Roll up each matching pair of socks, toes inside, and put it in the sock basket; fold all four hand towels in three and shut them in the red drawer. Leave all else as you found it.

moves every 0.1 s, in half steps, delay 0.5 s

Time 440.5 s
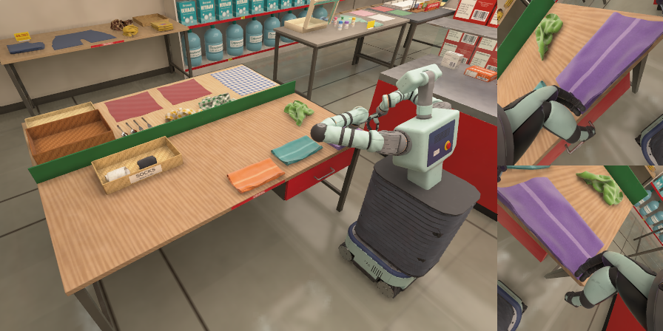C540 R691752631520594472445534576031t512518604i518561605m503561605e754711671 L645753598520594472555466424030t513482604i517440605m504439605e589704548

R451470540508500506500e473508496 L450470538507500507500
R449478543508500506500e470520494 L447480539507500507500
R448486542507500504500 L445486542507500504500
R445490542507500504500 L442488543507500504500
R442490543507500507500 L442490543508500506500e499526504
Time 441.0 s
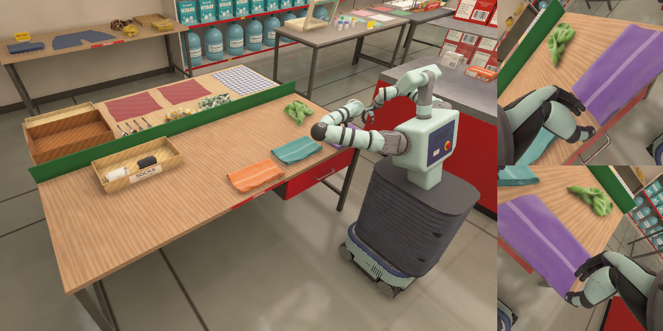C540 R682743639517596477444529578031t512518604i518561605m503561605e751706671 L636744605517596477556472423030t513482604i517440605m504439605e588701545

R440490542507500507500 L443492541508500506500e502528508
R444494540508500506500 L445494538507500504500
R449496536507500504500 L450494534507500504500
R460496526504500505500 L461496529
R472496517504500505500 L472496520502500504500
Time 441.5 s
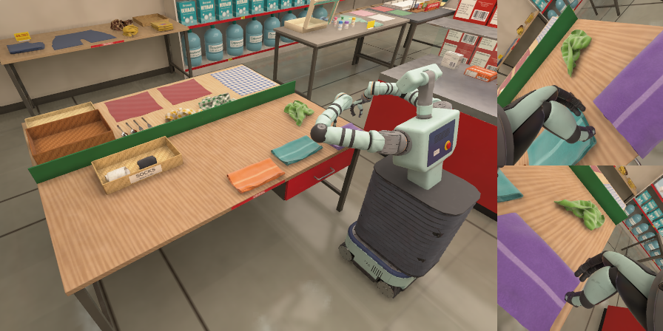C540 R667739651513598483443522579031t512518604i518561605m503561605e743708669 L620739617513598483557479421030t513482604i517440605m504439605e588702543

R487498508 L489498509
hold
L503496499502500501500
hold
B501500500
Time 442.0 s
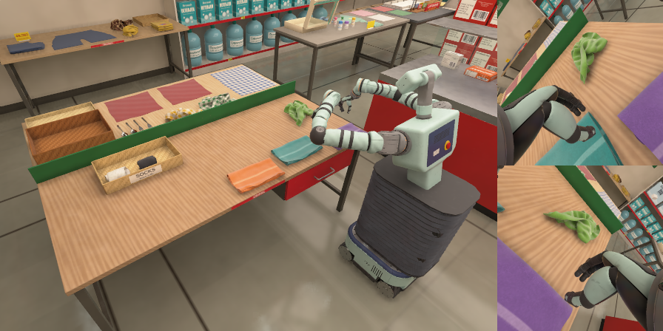C540 R653738661510599486442517580031t512518604i518561605m503561605e732712666 L605738627510599487558484420030t513482604i517440605m504439605e589707545

B508500500
R500498500 B521500501
B534500501
B541500501
B543500501
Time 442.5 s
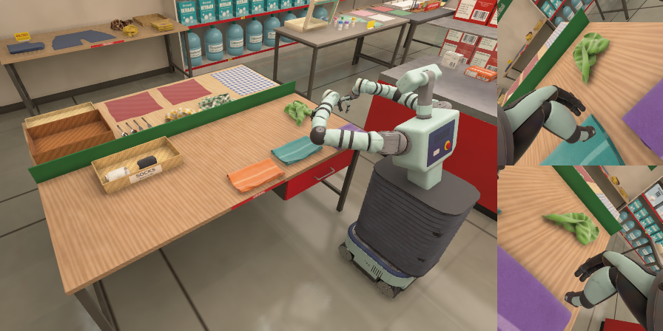C540 R651738662509599487442515580031t512518604i518561605m503561605e731712666 L604738628509599488558485420030t513482604i517440605m504439605e589707546

B539500501
B529500501
B515500501
hold
hold
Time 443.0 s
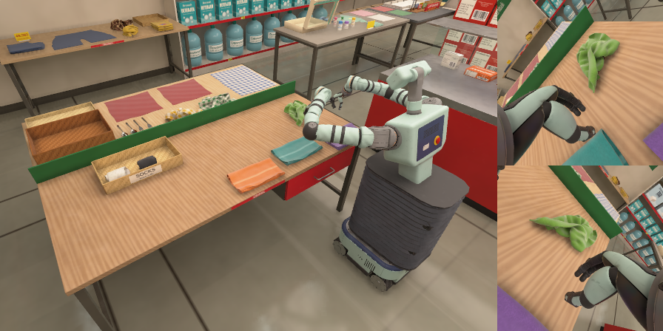C540 R641739675509599487442516580031t512518604i518561605m503561605e723713676 L595739641509599487558484420030t513482604i517440605m504439605e581708557

R504496498
hold
hold
hold
hold
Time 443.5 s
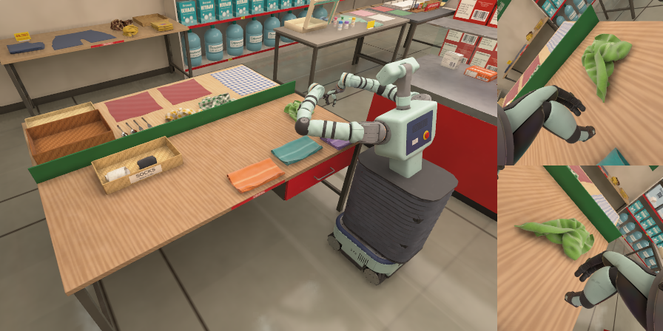C540 R636738682509599488441515580031t512518604i518561605m503561605e715712687 L589738648509599488559485420030t513482604i517440605m504439605e573707566

hold
hold
R506498499502500501500 L502498504500494500500t500502500i500498500m500499500
R507496497502498501500 L500500510502488501500t500507500i500492500m500493500
R509496497503496502500 L502502516502482504500t500509500i500491500m500492500
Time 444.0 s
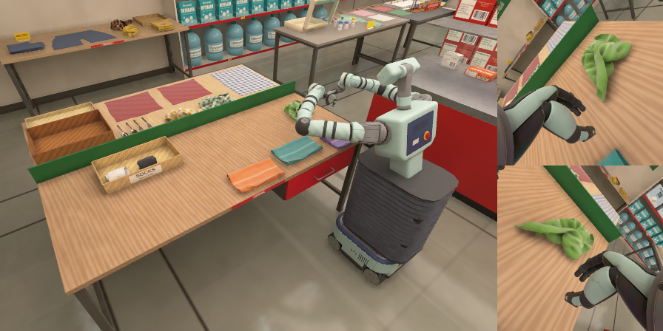C540 R635738682509599487441515580031t512518604i518561605m503561605e715713687 L589739648509599488559485420030t513482604i517440605m504439605e574707566

R512496496505496503500 L501504520502476504500m500493500
R515494496506496506500 L501508523504472505500
R518492495506496506500 L500510524504468505500
R518492495505496503500 L500514524504468505500
R515492496505496503500 L500516524504468505500
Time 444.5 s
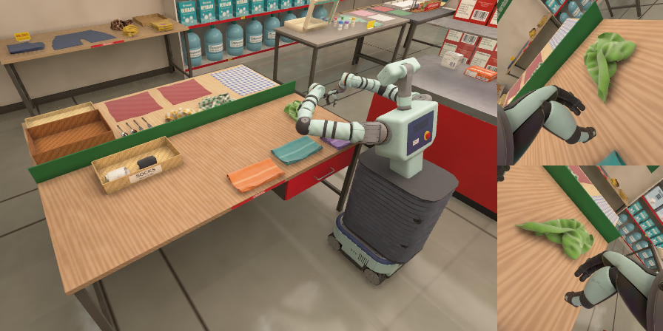C540 R636738682508599489440514579031t512518604i518561605m503561605e716713687 L589739650509599489564486424037t513485604i517436605m504436605e574707567

R515492496507496504500 L500520524504468505500
R518492495507494504500 L501520523504468505500
R518492495507494504500 L501522523504468505500
R516490494507494504500 L501522523504468505500
R516488494506490506500 L501526520503468507500
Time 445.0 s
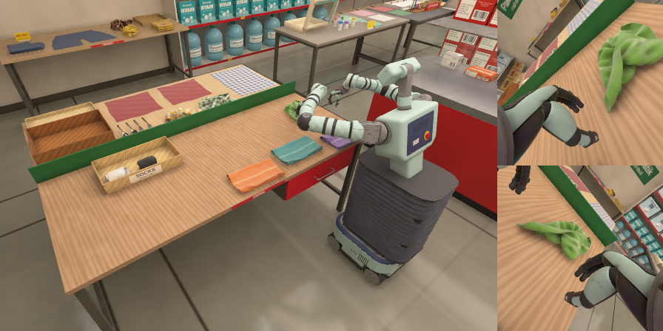C540 R640737681504600494437507577031t512518604i518561605m503561605e721714689 L588743657508600494583490445048t512491604i517431605m504431605e577707576

R515488496507486507500 L501528520503468507500
R515488496507486507500 L501528520501472506500
R515488496507486507500 L500528517501476506500
R512490496506488506500 L499522512502480504500
R508494496503492502500 L501516506502486504500
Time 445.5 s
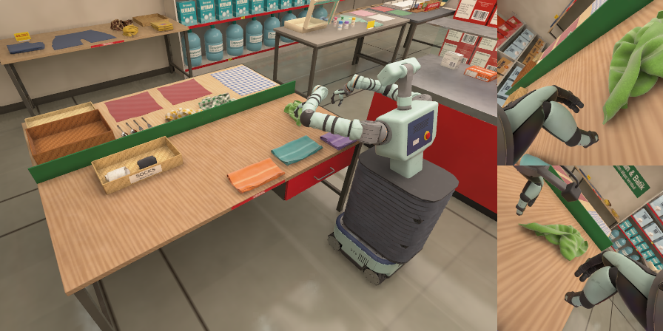C540 R644735681499600501432499574031t512518604i518561605m503561605e726715690 L588750664505600498596495473048t512491604i517431605m504431605e582707586

R502494497 L502506501501492503500
hold
hold
hold
hold
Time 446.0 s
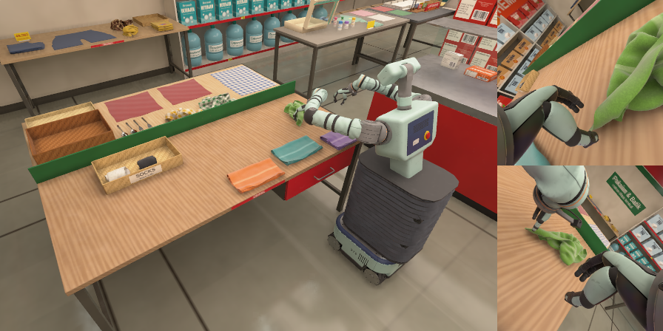C540 R647733680492600506424490564031t512518604i518561605m503561605e732718690 L587758669500600500600499497048t512491604i517431605m504431605e588710595

L501502498
L501510498
L503516499
L503520499
L501522498
L500522500
L500516500
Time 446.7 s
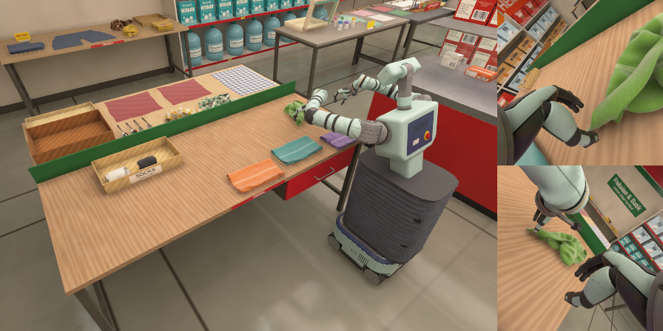C540 R647733680493600506424490564031t512518604i518561605m503561605e733718691 L587759669500600500600500499048t512491604i517431605m504431605e589710597

L503510499
L502504497
hold
L501496498
hold
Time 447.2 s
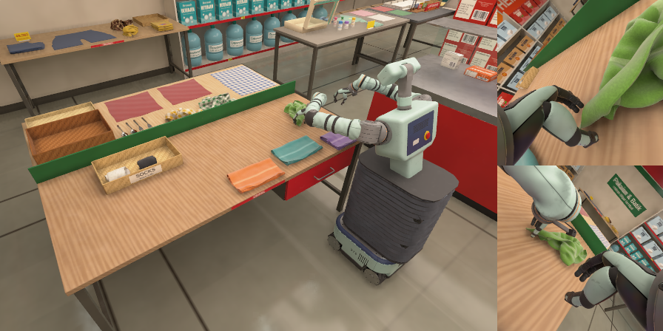C540 R647733680493600506424490564031t512518604i518561605m503561605e732718691 L587766670500600500600500499048t512491604i517431605m504431605e590714597

Lt500496500i500503500m500503500
Lt500494500i500505500m500505500
Lt500494500
Lt500495500i500505500m500505500
Lt500496500i500505500m500505500
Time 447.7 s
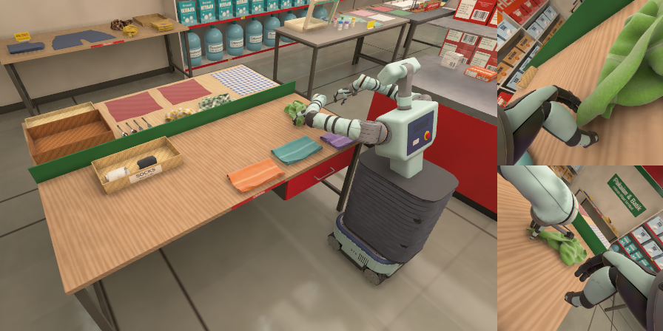C540 R647733680493600506424490564031t512518604i518561605m503561605e733718691 L587768670500600500600500499048t512491604i517431605m504431605e591715597

Lt500497500m500505500
Lt500497500i500504500m500505500
Lt500497500i500504500m500505500
Lt500496500i500504500m500505500
Lt500496500i500504500m500505500
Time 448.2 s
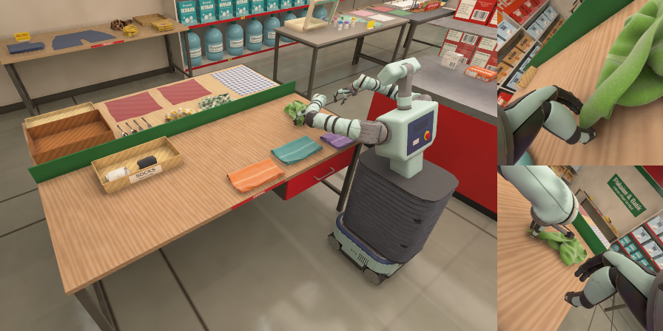C540 R647733680493600506424490564031t512518604i518561605m503561605e733718691 L587767670500600500600500499036t513485604i517436605m504436605e591715597

Lt500496500i500504500m500505500
Lt500496500i500504500m500505500
Lt500496500i500504500m500505500
Lt500496500i500504500m500505500
Lt500496500i500504500m500505500
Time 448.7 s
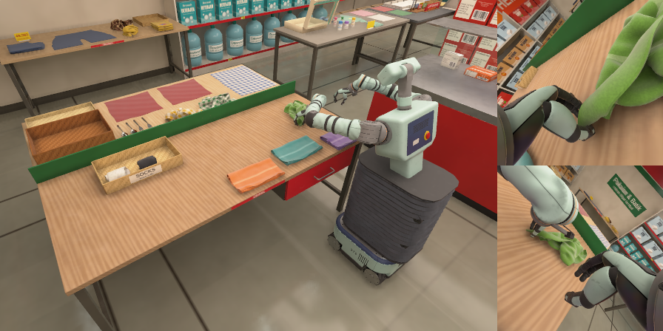C540 R647733680493600506424490564031t512518604i518561605m503561605e733718691 L587767670500600500600500499025t513480604i517442605m504444605e591715597

Lt500496500i500504500m500505500
Lt500496500i500505500m500505500
Lt500496500i500505500m500505500
Lt500496500i500505500m500505500
Lt500496500i500505500m500506500
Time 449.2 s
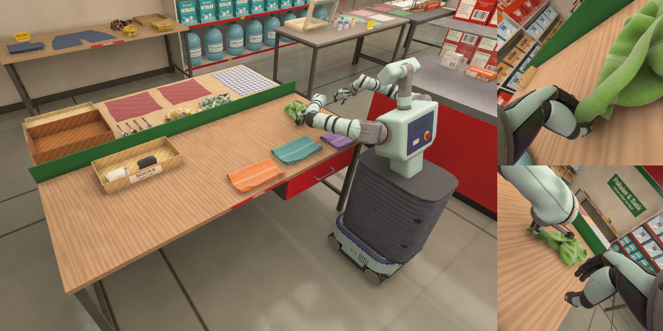C540 R647733680493600506424490564031t512518604i518561605m503561605e733718691 L587767670500600500600500499013t513475604i517448605m504451605e591715597

Lt500495500i500505500
Lt500494500i500506499
Li500507498
Lt501485495i499510496m501507496
Lt503472488i498518492m501511494
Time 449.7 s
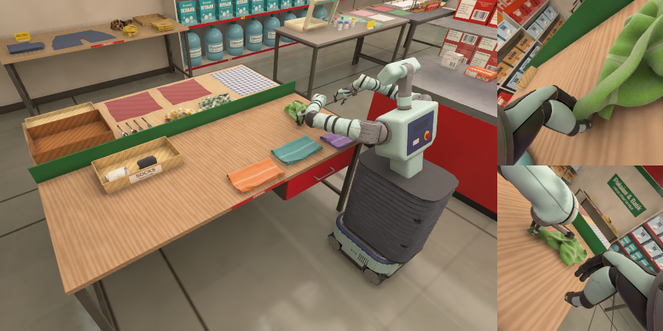C540 R647733680493600506424490564031t512518604i518561605m503561605e733718691 L587767670500600500600500499002t513470605i517454606m504458606e591715597

Lt504464480i497524487m501515491
Lm501514491
hold
hold
Lt504465481
hold
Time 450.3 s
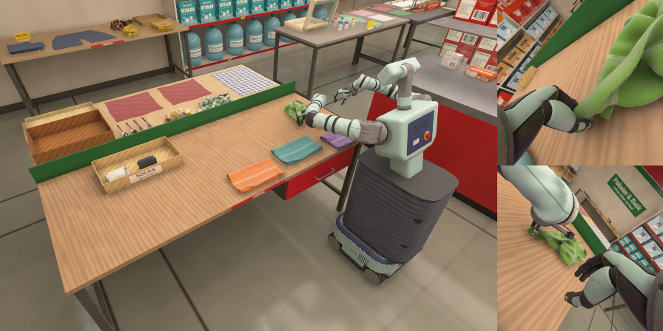C540 R647733680493600506424490564031t512518604i518561605m503561605e733718691 L587767670500600500600500499000t513470606i518457606m504460607e591715597

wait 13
R502496497501500503500 L501486498500502500500
R505494496502500504500 L501474498500504500500
R507492497504500505500 L500460500500506500500
R508490496506500506500 L500448500500506500500
R508488496507500507500 L501438503501506498500
R508486496507500507500 L501434503501508498500
R508488496507500507500 L501432503500512500500
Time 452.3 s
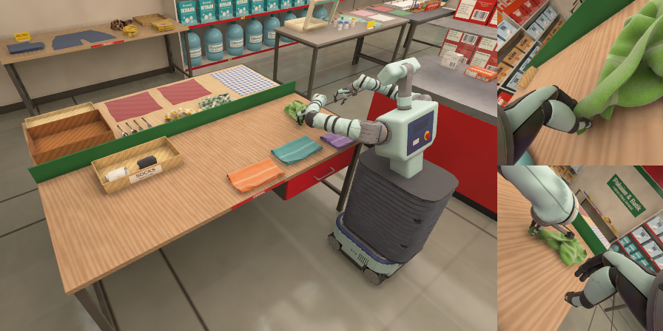C540 R647733680492599507424489564031t512518604i518561605m503561605e733718691 L587767670500600500600500498000t513469605i518457606m503463605e590715597

R507488493506500506500 L501432503500516500500m502510494
R508486496506502506500 L501432503500518500500
R508486496506502506500 L499432502500518500500
R506488494506502506500 L501434503500518500500
R506486494506502506500 L501432503500516500500
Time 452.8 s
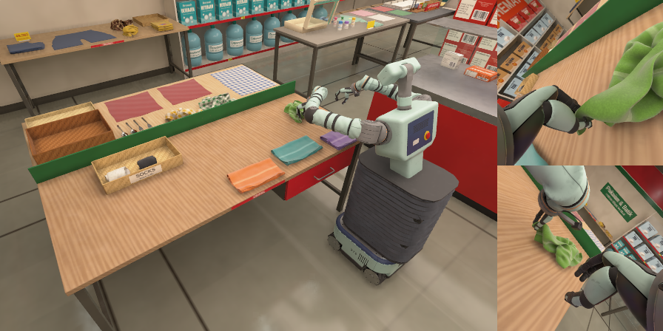C540 R649731680486598512425482563031t512518604i518561605m503561605e736719691 L587753671500600500600500492000t513469605i518457606m503463605e589707597

R508486496506502506500 L499432502500516500500
R508486496506502506500 L501432503500518500500e503486502
R506486494506502506500 L501432503500518500500
R505486496506502506500 L501432503500518500500
R505486496506500506500 L501434503500518500500
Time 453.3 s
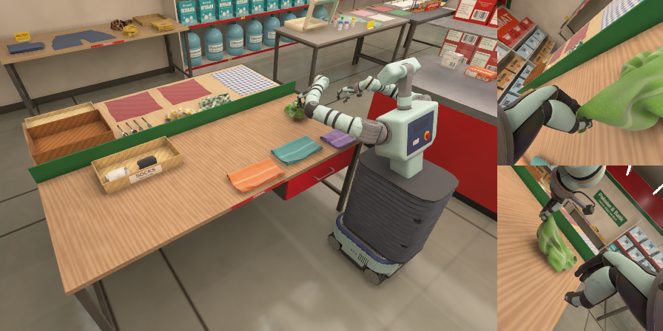C540 R650728679480596517427473563031t512518604i518561605m503561605e738719691 L586735673500600500597500475000t514469605i518457606m503463605e587699595

R506486494506500506500 L501434503502518501500
R506486494506502506500e499510497 L501432503502518501500
R506486494506502506500 L499432502500518500500
R506486494504502505500 L500438500500516500500
R503488495505502503500 L502446501500514500500
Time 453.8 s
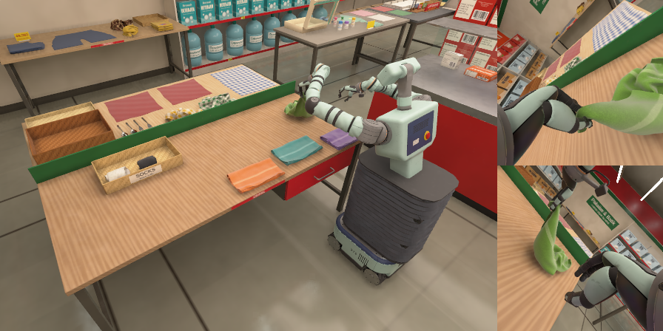C540 R652725679474594522430466562031t512518604i518561605m503561605e739719691 L586717674500600500592500460000t514469605i518457606m503464605e588693594

R503490495505500503500 L502458501500510500500
R502492497 L501468498502508501500
R502494497502502501500 L501480498
hold
R499496497500500500500
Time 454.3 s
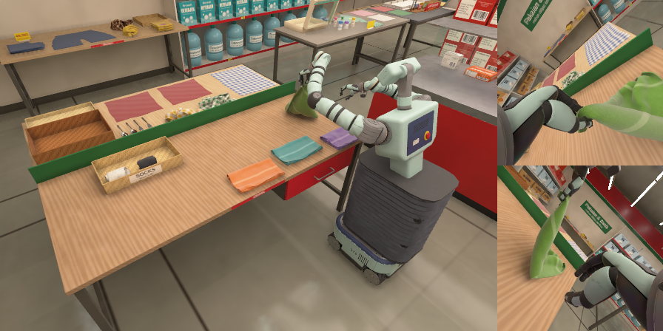C540 R653722679469591527433459562031t512518604i518561605m503561605e740719691 L586700675500600500583500445000t515469605i518457606m503464604e590686595

hold
hold
hold
hold
hold
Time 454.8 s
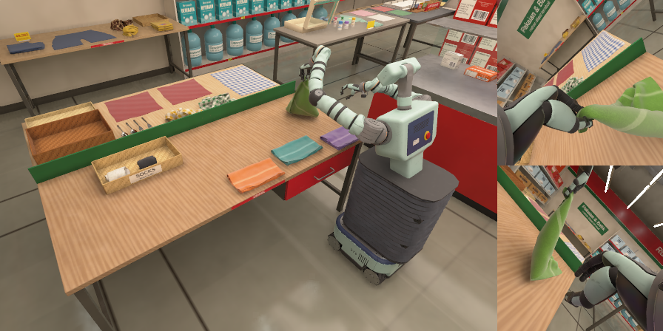C540 R653721678468590530434456561031t512518604i518561605m503561605e740719691 L586693676500600500580500440000t515469605i518457606m503464604e592683596

L501496496
hold
R501496496
hold
hold
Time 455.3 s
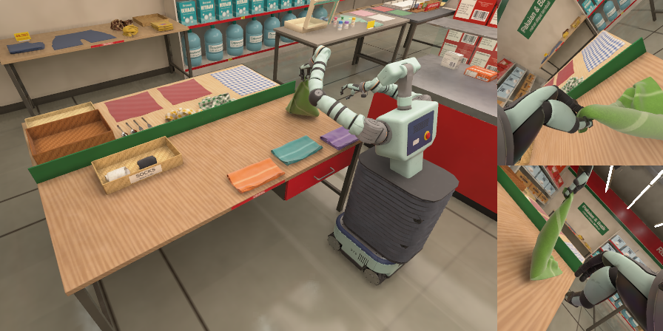C540 R653721678468590529434457561031t512518604i518561605m503561605e740719691 L586693676500600500580500440000t515469605i518457606m503464604e592683596

hold
hold
hold
R502494497 L503490495500504500500
R505490496 L506482494502508501500
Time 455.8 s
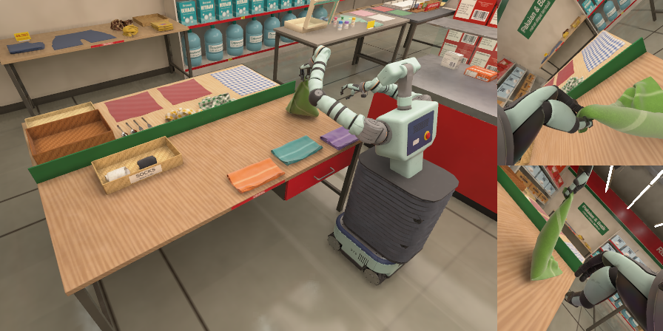C540 R653721678468590529434457561031t512518604i518561605m503561605e739719691 L585693676500600500580500440000t515469605i518457606m503464604e592683596

R505486496 L507472493503514502500
R506484494 L510466492503518502500
R507480493 L511462491505520503500
R507480493 L511460491505524503500
R509480494 L511458491505524503500
R509478494 L511458491505524503500
